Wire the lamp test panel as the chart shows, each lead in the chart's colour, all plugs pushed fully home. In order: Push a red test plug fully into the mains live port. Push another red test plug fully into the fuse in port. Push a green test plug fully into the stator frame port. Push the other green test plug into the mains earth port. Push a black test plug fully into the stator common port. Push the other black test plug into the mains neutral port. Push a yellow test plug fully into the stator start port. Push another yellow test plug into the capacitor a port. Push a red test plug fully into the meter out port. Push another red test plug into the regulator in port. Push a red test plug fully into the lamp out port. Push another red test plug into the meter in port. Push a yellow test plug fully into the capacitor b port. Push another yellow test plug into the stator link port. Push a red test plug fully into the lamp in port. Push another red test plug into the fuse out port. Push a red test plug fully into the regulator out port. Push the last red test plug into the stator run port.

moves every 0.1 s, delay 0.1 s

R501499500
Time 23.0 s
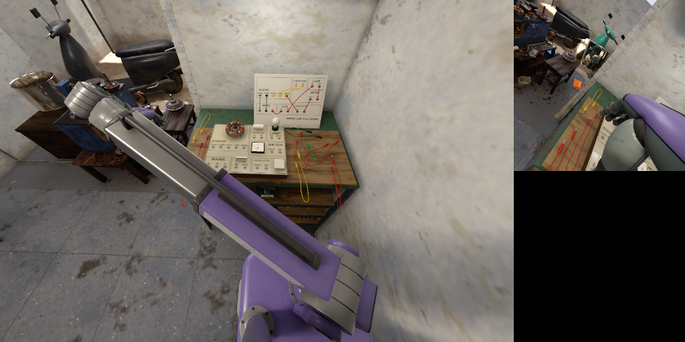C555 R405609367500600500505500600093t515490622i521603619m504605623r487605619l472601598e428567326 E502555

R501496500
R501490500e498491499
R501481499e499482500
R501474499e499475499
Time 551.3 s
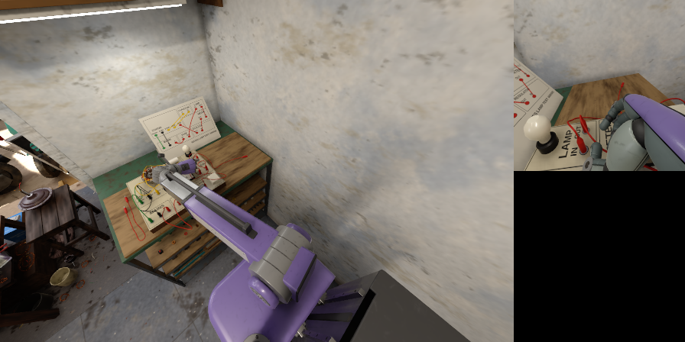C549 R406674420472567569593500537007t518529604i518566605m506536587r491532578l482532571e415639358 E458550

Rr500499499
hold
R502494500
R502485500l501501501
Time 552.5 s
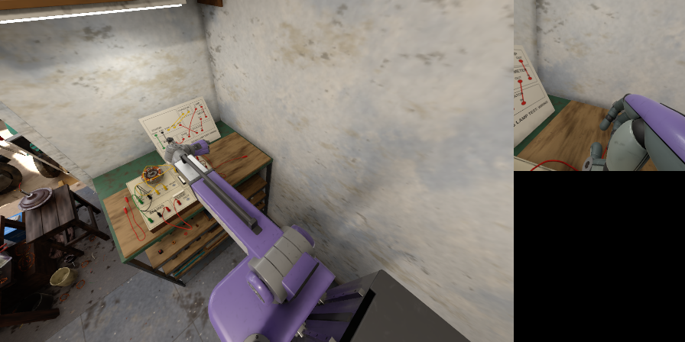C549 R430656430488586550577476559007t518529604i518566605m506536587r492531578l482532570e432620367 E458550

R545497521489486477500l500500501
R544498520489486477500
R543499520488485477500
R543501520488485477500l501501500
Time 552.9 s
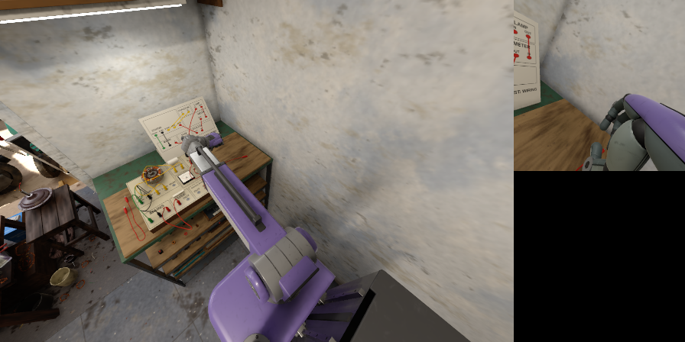C549 R448656437509594534554467577007t518529604i518566605m506536587r492531578l482532571e445618375 E458550

R543503520488486477500
R543506520488486477500
R543510521487486478500
R543515520487485478500
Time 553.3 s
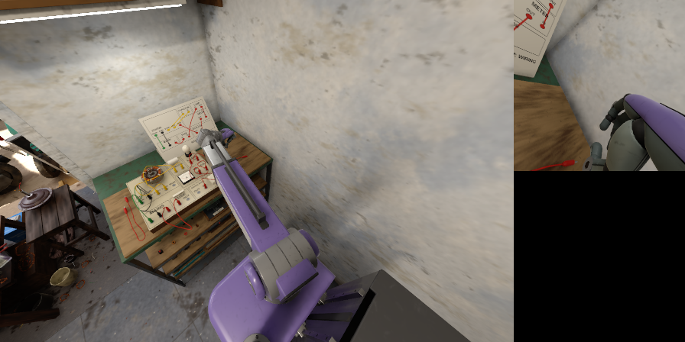C549 R466657445533592522526469592007t518529604i518566605m506536587r492531578l482533570e457618384 E458550

R540525518487485478500
R532538515488485478500
R524548511488487480500
R516551507490489483500
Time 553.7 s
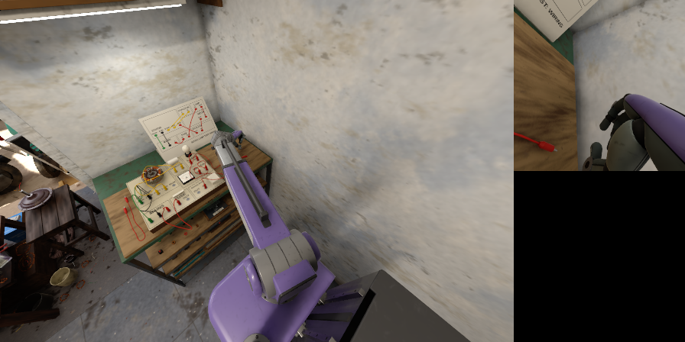C549 R480667451553583515502481598007t518529604i518566605m506536587r492531578l482533570e466626393 E458550

R509545504492492487500
R504533502495495492500
R502520500498497497500
R501509499
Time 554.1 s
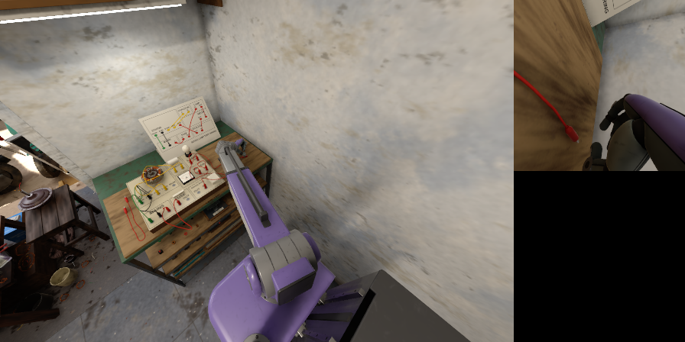C549 R485685454567573513487494599007t518529604i518566605m506536587r492531578l482533570e468641397 E458550

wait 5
R500499499
hold
hold
hold
R500505499500499500500
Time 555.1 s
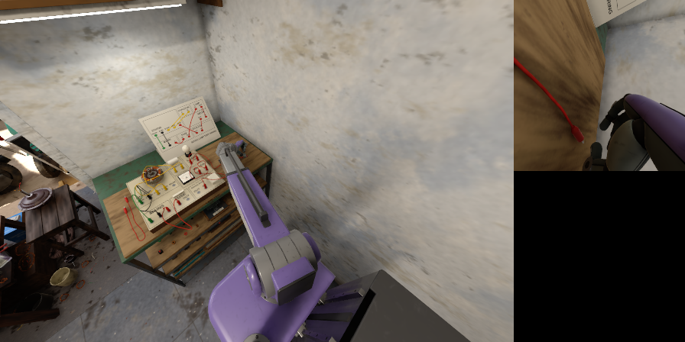C549 R485687453567573513486495599007t518529604i518566605m506536587r492531578l482533570e468643397 E458550

R499512499500498500500
R499517499
R500517500500499500500
R500514500500499500500
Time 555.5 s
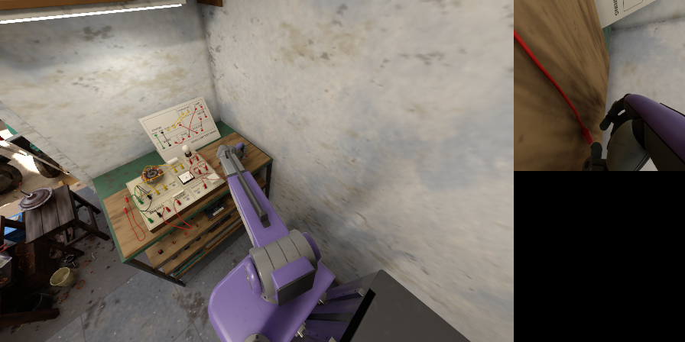C549 R485692453567573515484495599007t518529604i518566605m506536587r492531578l482533570e468647397 E458550

R501510499
R501508499
R501506499
R500504500
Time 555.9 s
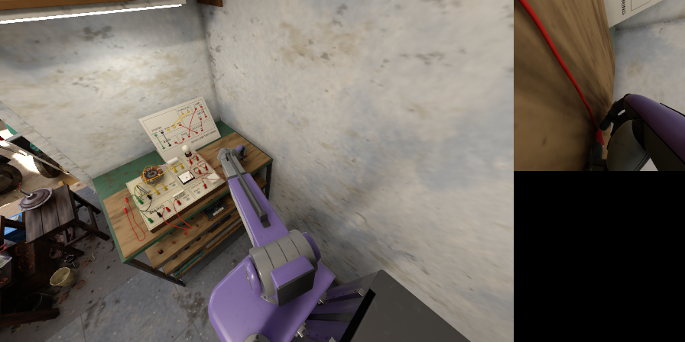C549 R485696453567573515484495598007t518529604i518566605m506536587r492531578l482533570e468651396 E458550

Rt501501501i500498500
Rt501504501i500495499
Ri501495499
Ri501495499
Rt502503500i501495499
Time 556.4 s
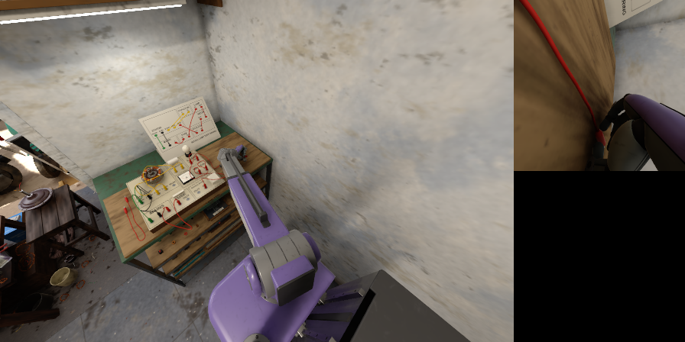C549 R484697454566573515484495598005t516531604i518566605m506536586r492531578l482533570e468652397 E458550

Ri501495499
Ri501495499
Rt502503500i501495499
hold
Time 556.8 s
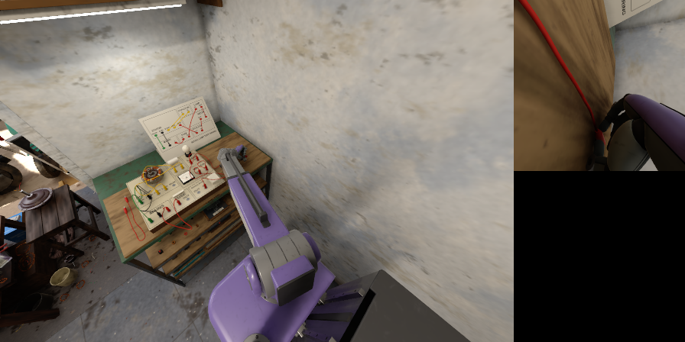C549 R484696454566573515484494598001t516534604i518563605m506536586r492531578l482533570e468652397 E458550

Rt501503500i501495498
hold
Rt501503500
Ri501495499
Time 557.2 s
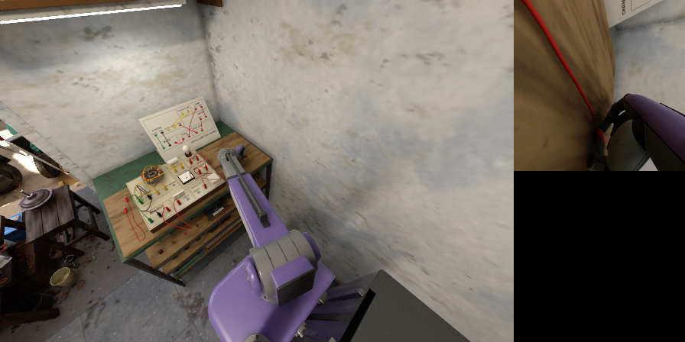C549 R484696454566573515484494598000t516536604i518562604m506536587r492531578l482533570e468652397 E458550

Rt501501500
Rt501498500i500499500
Rt502504497i501494497m500500498r500500498l501499499
Rt502510494i502488493m500498496r500499496l501499496
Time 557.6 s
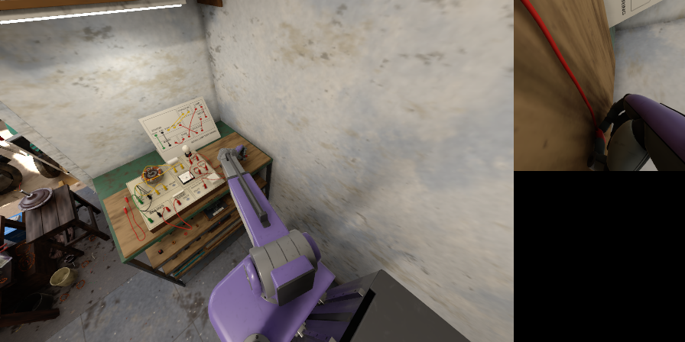C549 R484696454566573515484494598000t516536604i518561605m506536587r492531578l482533570e468652397 E458550

Rt502514491i503485490m500498496r500499496
Rt502512493m500498496r500499496l502499496
Rt502513493i503486492m500498496r500499496l502500496
Rm500499496r500499496l501500496
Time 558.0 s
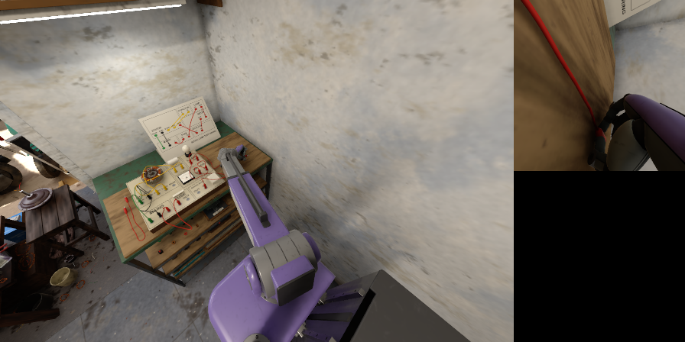C549 R485696454566573515484494598000t517539602i520560603m506534582r492530574l483531565e468652397 E458550

Rm500499496r500499496l501499496
R501502499t503513492m500499496r500499496l501499496
Rm500499496r500499496l501500496
R501500499t503512492m500499496r500499496
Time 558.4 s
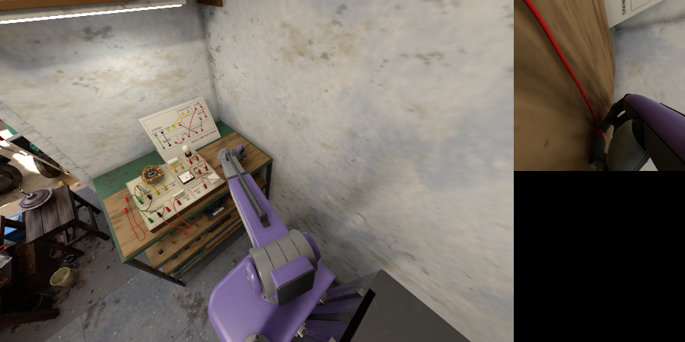C549 R484697454566573515484494598000t517539603i519560603m507532577r492529569l484530560e468652397 E458550

R501496499m500499496r500500496
R499485499500499500500t502511493i503487493m500500497l500500499
R496471497501498502500t501510494i502490494m500500497r500500497
R488457494503495506500t500506496i501494497r500500497l500500499
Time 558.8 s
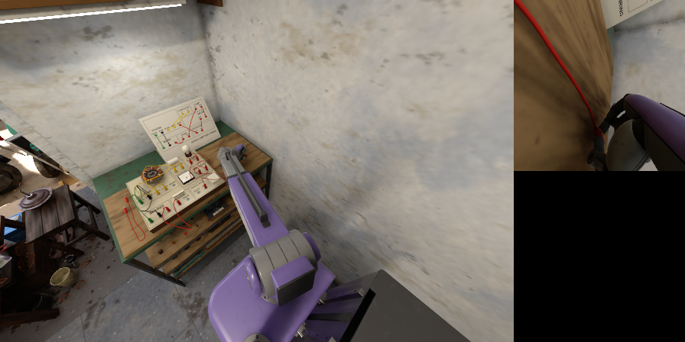C549 R484693453566573516483495598000t518538603i519559603m507532572r492528566l484531557e468650396 E458550

R479446489504490511500t500504497i501496498m500501498
R471440486505486516500
R466439483505484520500t500506497i501494497r500501498
R462444482503482523500t500507496i501493496
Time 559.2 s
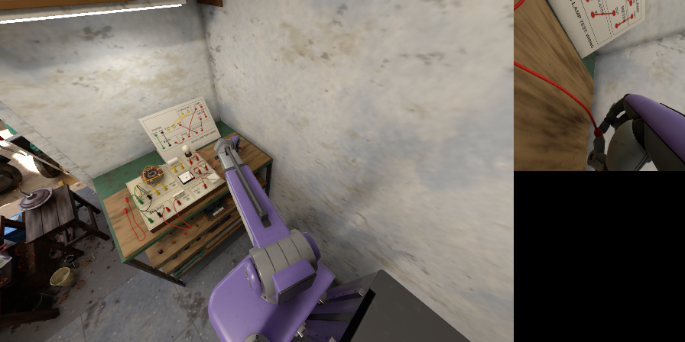C549 R474672449550582528471485594000t517538603i519559604m507533570r492528565l483531556e470632388 E458550

R459451481500481524500t501509495i502492495l500500501
R458458480497481524500t502510495i502491495
R456464480494481524500t502511494i502490494
R455468480491481524500
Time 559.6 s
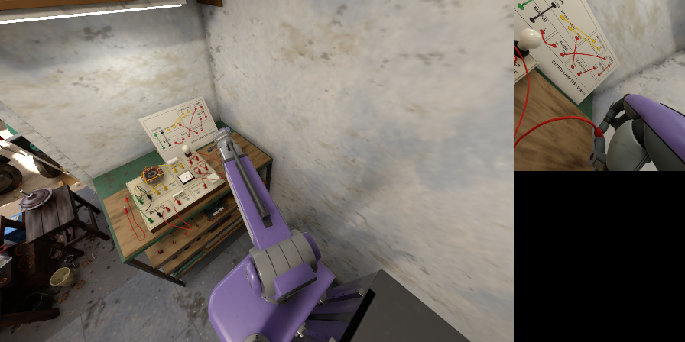C549 R456654442513593536454474585000t517538603i520559604m507533570r492529564l483531556e475615379 E458550

R454473480488481523500t502513493i502488493
R454476477485481521500
R454478474483480519500
R456483468481480517500
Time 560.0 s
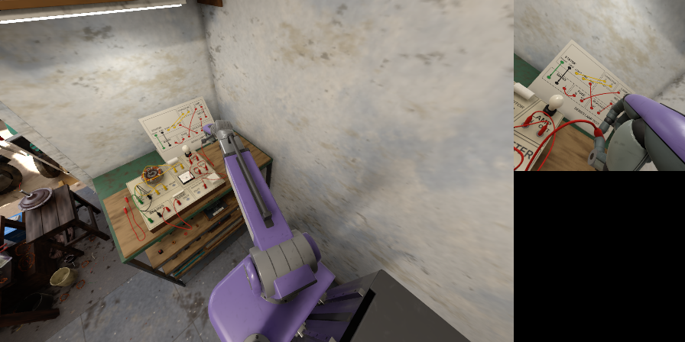C549 R439644434482596522443472578000t517538604i519559604m507533570r492529564l483531556e476606381 E458550

R460489462479480515500
R467499454477481511500
R477509448476481508500
R486519443475481505500
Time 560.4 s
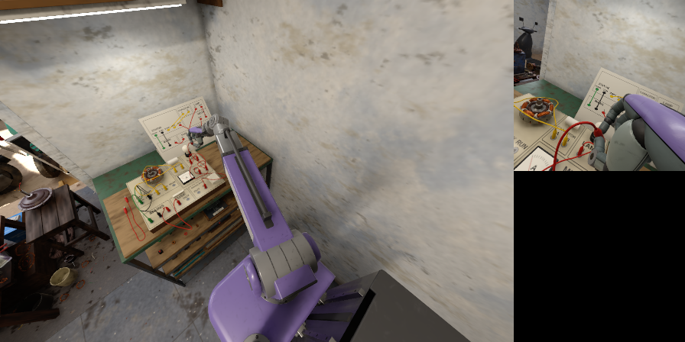C549 R420640415462591484427481566000t517538604i519559604m507533570r492529564l483531556e472603385 E458550

R494527440475481502500
R497535440475481499500
R499542442477482496500
R499547450480484494500
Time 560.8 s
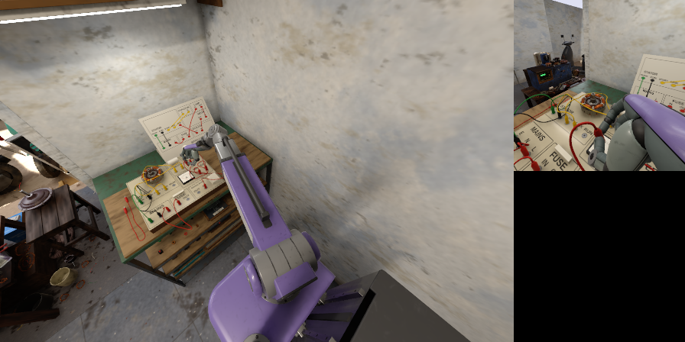C549 R417652391469579447413499549000t517538604i519559604m507533570r492529564l483531556e470612383 E458550

R500550460484487493500
R500546474489490494500
R501537488493494496500
R500523496
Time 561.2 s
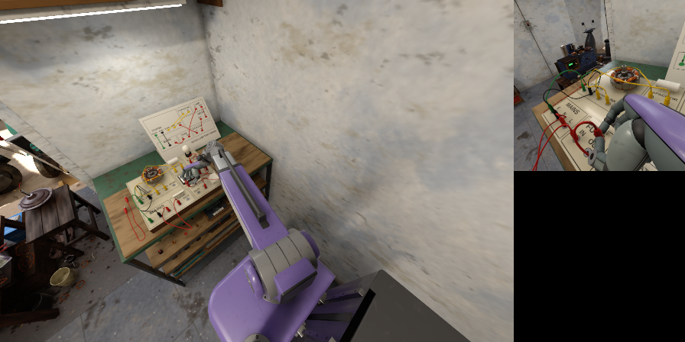C549 R418670376485568429407514533000t517538604i519559604m507533570r492529564l483531556e465629382 E458550

R501510499499499499500
Rt501511494i502489494
R501500500t501507496i501493496
Rt501506497i501494497
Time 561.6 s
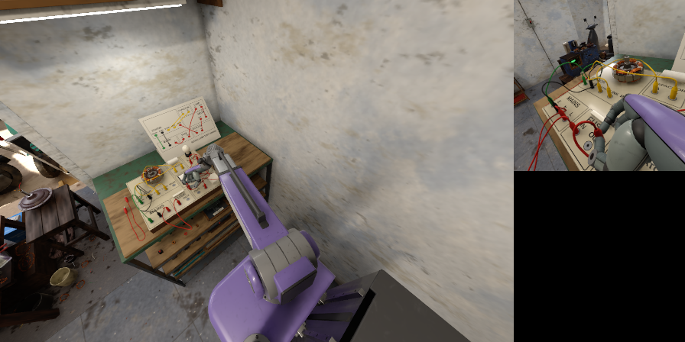C549 R418674375487567427406515531000t517538604i519559604m507533570r492529564l483531556e463634383 E458550

hold
hold
R498500493
R494502485
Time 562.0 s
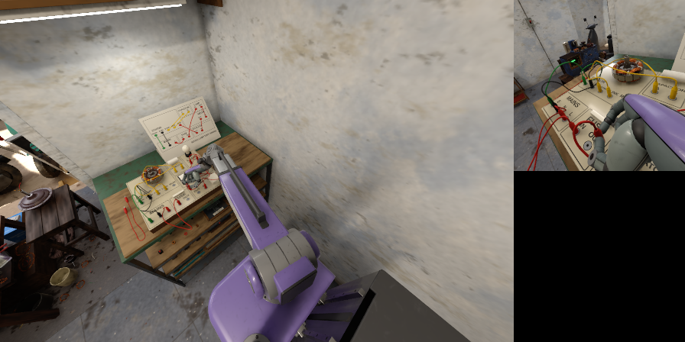C549 R418674375487567427406516532000t517538604i519559604m507533570r492529564l483531556e463634383 E458550

R492505481
R493507482500500499500
R495508486
R497507490
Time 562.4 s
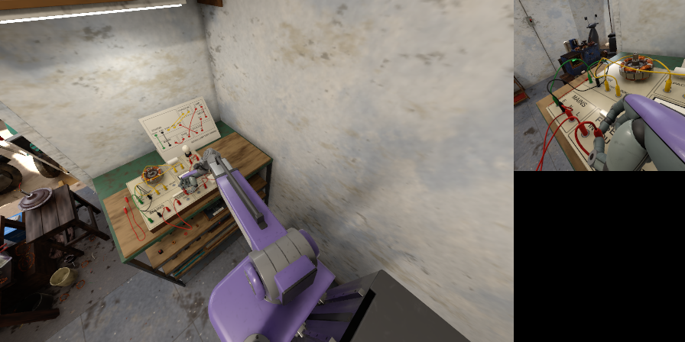C549 R414677368487567427406516531000t517538604i519559604m507533570r492529564l483531556e461636378 E458550

R499506495
R500505498
R500504500
R500502500
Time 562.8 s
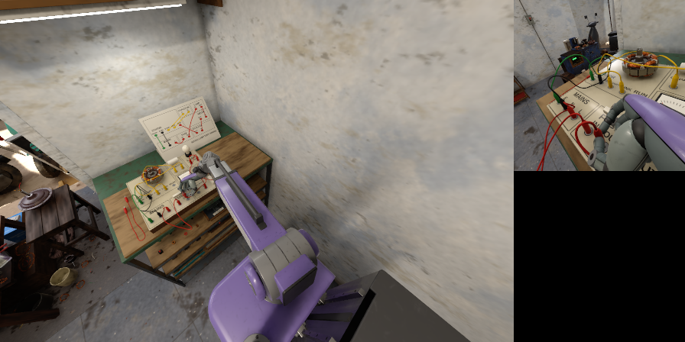C549 R414679366487567427407517531000t517538604i519559604m507533570r492529564l483531556e460638375 E458550

R501502500
hold
R501501500
R501501499
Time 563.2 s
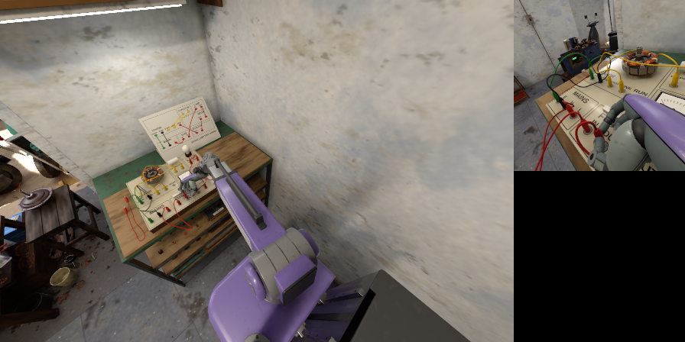C549 R414680366487567427406516531000t517538604i519559604m507533570r492529564l483531556e460639375 E458550

hold
hold
hold
R500500500t501507496i501493496
R500501500
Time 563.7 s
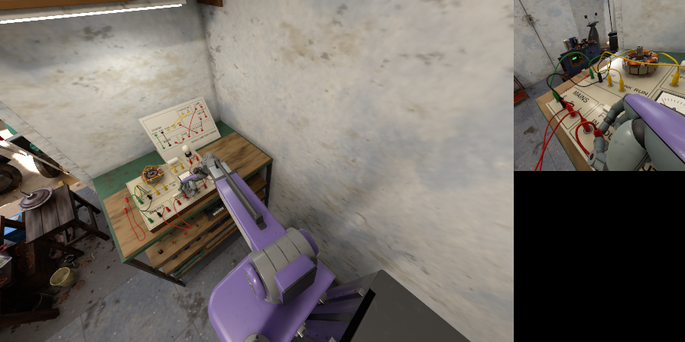C549 R414681366487567427406516531000t517538604i519559604m507533570r492529564l483531556e460639375 E458550

R501501500
R501501500
R501501500
hold
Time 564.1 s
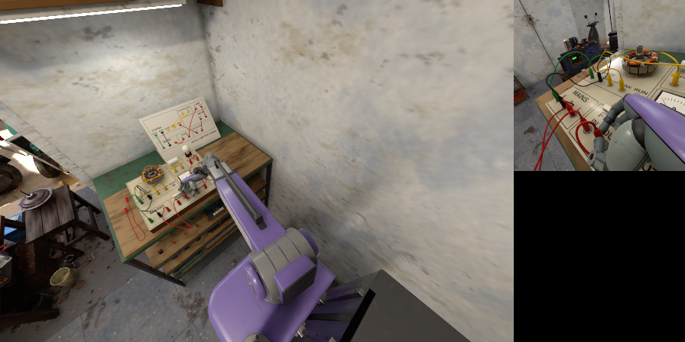C549 R414681366487567427406516531000t517538604i519559604m507533570r492529564l483531556e460640375 E458550

R501501500t501509495i502491495
Rt501511494i502490494
Rt501512493i502488493
R500501500t502514492i503487492
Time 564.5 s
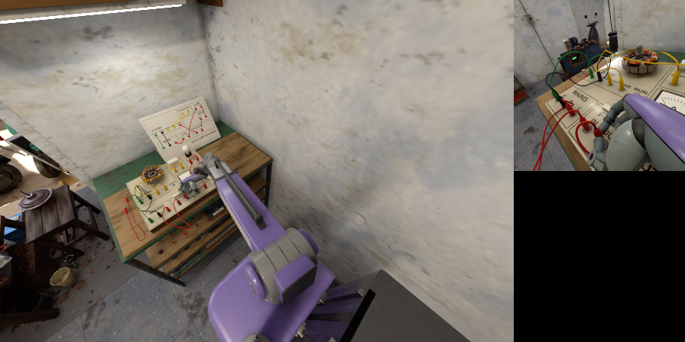C549 R414682366487567427406516531000t518538604i519558604m507533570r492529564l483531556e460640376 E458550

Rt502516490i502486490
R500501500i500486490
Rt502517489
hold
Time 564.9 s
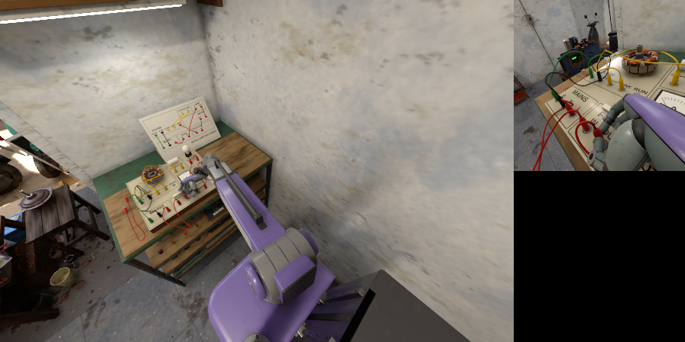C549 R414682367487567427406516531000t518538604i519558603m507533570r492529564l483531556e460640376 E458550

R501502499
hold
hold
R501501500
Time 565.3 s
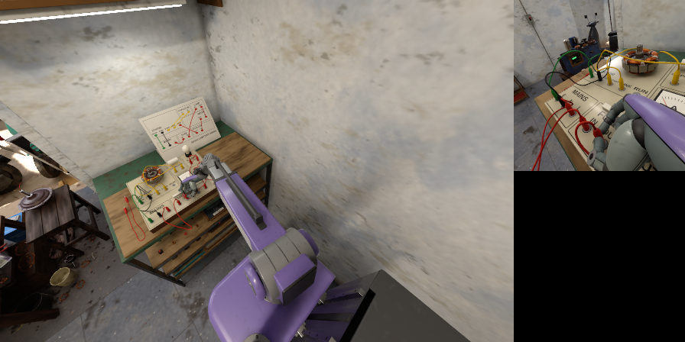C549 R414682366487567427406516531000t518538604i519558603m507533570r492529564l483531556e460641376 E458550

R501501500
hold
hold
R501501500
hold
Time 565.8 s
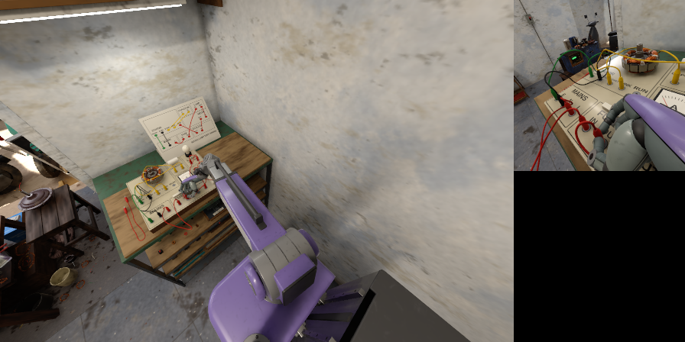C549 R414683366487567427406516531000t518538604i519558603m507533570r492529564l483531556e460641376 E458550

hold
R501501499
hold
hold
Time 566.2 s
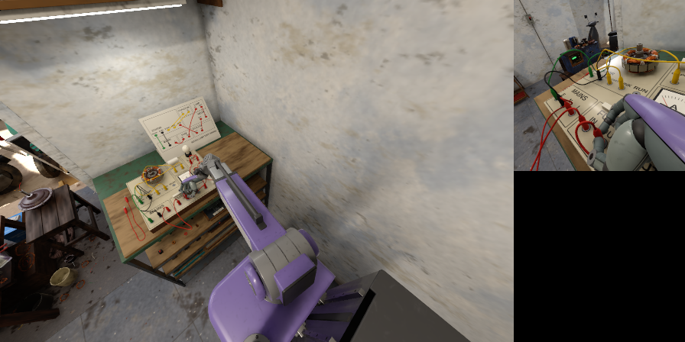C549 R414683367487567427406516531000t518538604i519558603m507533570r492529564l483531556e460641376 E458550

hold
R501500500
Rt501512493i502490494m500500503r499500503l500500502
Rt500502498i500499499m500501510l500501509
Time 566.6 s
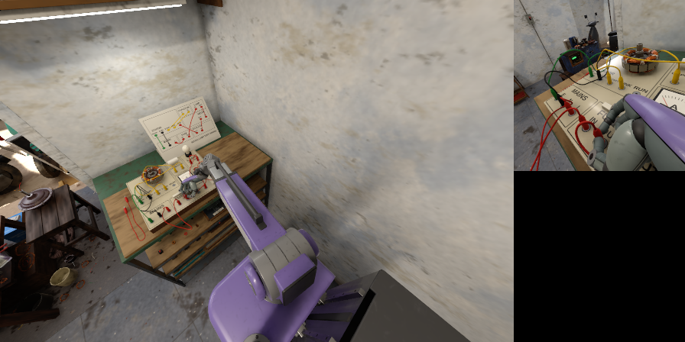C549 R414683367487567427406516531000t518538604i519558603m507533570r492529564l483531556e460641376 E458550

Rt500494500i499506501m500501513r499501509l500501512
Rt500493501i499507501m500503512l500501510
Rt500493502i499507502
Rt500497500i500503501m499503504r500501503l500501504
